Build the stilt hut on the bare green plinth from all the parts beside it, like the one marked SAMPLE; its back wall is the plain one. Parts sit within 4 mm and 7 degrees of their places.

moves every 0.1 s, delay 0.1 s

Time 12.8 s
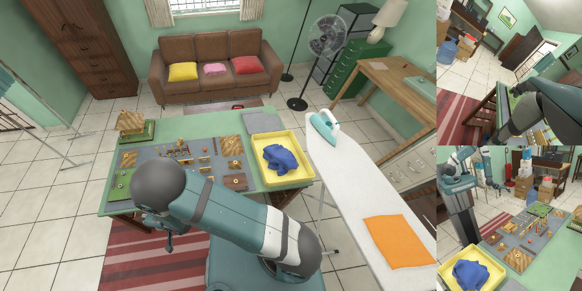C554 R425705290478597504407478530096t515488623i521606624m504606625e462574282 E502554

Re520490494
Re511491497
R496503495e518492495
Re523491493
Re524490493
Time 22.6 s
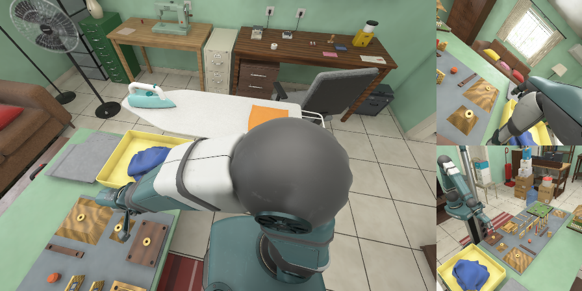C555 R416645289478597502407478529072t515488623i515605624m506543574e515537262 E502554

B498499496
B494499497
B488499496
B482499493
B477499488
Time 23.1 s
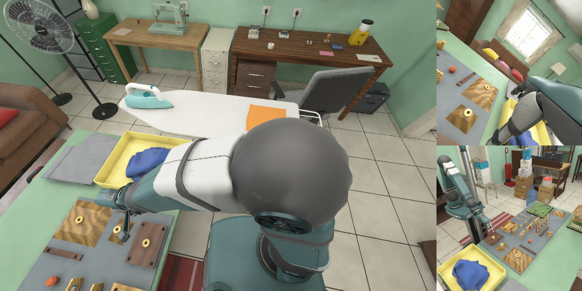C555 R416645289478597502407478529072t515488623i515605624m506543574e515537262 E502554

B473500484
B469500482
B465500483
B462501483
B458501481
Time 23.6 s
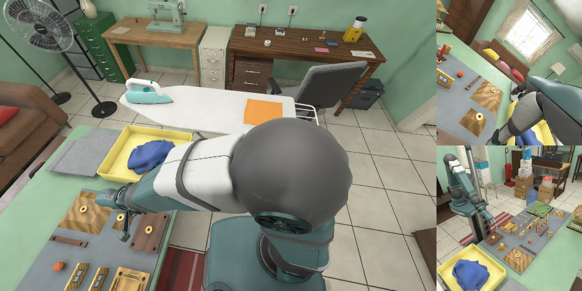C555 R416645289478597502407478529072t515488623i515605624m506543574e515537262 E502554

B453501481
B448501482
B444502481
B441502481
B436502483
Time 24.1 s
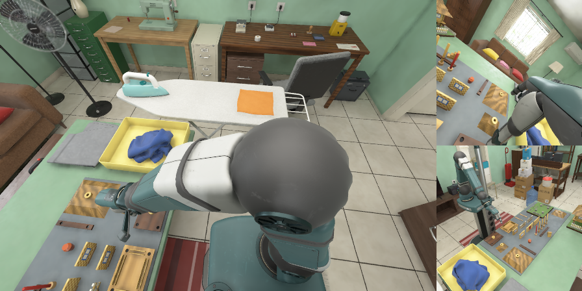C555 R416645289478598502407478529072t515488623i515605624m506543574e515537263 E502554

R493507499500500499500 B432502483
B432502481
B430502482
B428502482
B425503482
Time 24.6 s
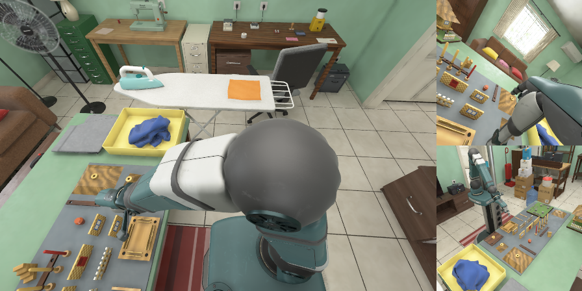C554 R415645291478598503407478529072t515488623i515605624m506543574e513539269 E502554

B424503482
B422502484
B421502485
B421502483
B421502482
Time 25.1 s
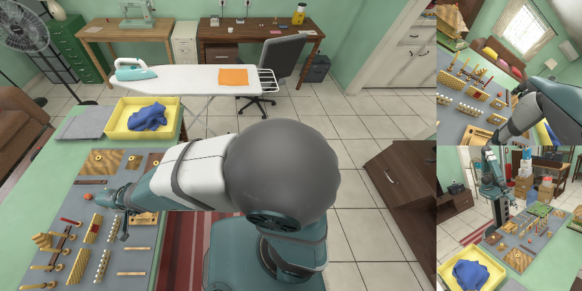C554 R415646292478598503407478529072t515488623i515605624m506543574e514539269 E502554

B421502483
B421502482
B421502483
B422502483
B424502484
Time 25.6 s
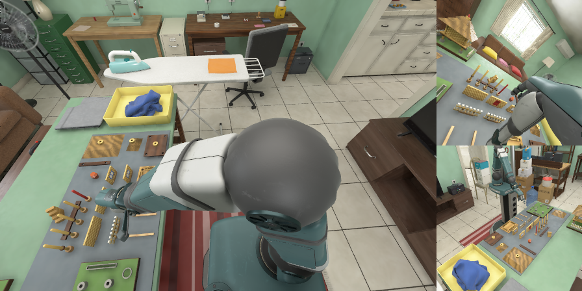C554 R415646292478598503407478529072t515488623i515605624m506543574e514539269 E502554

B426502484
B428502485
B429502485
B432501485
B435501486
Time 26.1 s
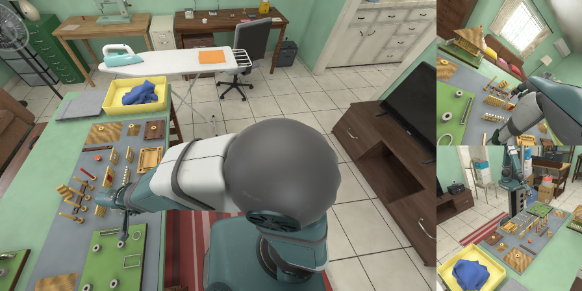C554 R415646292478598503407478529072t515488623i515605624m506543574e514539269 E502554

B439501487
B442501487
B445501489
B449501489
B453501491
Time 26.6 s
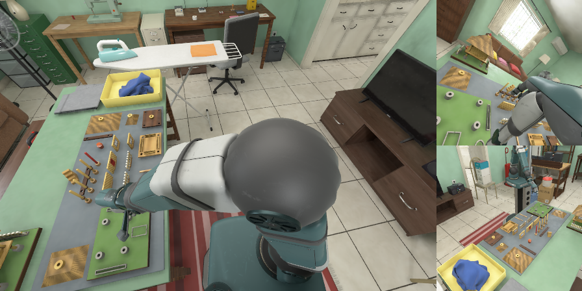C554 R416646292478598503407478529072t515488623i515605624m506543574e514539269 E502554

B457500492
B461500493
B466500493
B471500494
B476500496
